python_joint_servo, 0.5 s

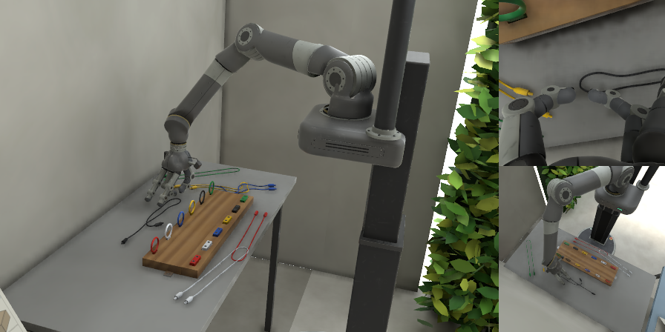R joints 31 78 26 76 -57 42 -69, 654 -146 27, 0 0 -100, 30 96 0, 18, tips 0 -22 158, 30 125 157, 0 20 160, -30 125 157. Torso joints 975. Base. Camera -93 1482 851, 26 -89 -37, -95 -30 6
arm.servo_j([0.536, 1.364, 0.445, 1.330, -0.989, 0.726, -1.201])
arm.gripper.move(0.018)
arm.move_thumb(0.000, -0.022, 0.158)
arm.move_index(0.030, 0.125, 0.157)
arm.move_middle(0.000, 0.020, 0.160)
arm.move_ring(-0.030, 0.125, 0.157)
torso.move(0.975)
base.move(0.000, 0.000, 0.000)

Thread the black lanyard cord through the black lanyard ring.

arm.servo_j([0.549, 1.289, 0.459, 1.387, -0.975, 0.752, -1.211])
arm.move_thumb(0.000, -0.021, 0.158)
